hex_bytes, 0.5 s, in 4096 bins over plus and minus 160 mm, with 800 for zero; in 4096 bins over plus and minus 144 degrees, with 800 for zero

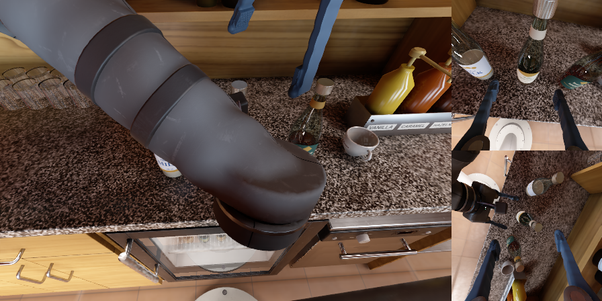R 59 128 293, -14 95 26, -57 -30 77, 124. L 29 338 260, -2 74 67, 100 0 3, 124. Camera 474, 0 76 66, 100 0 0

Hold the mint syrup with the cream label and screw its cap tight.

done
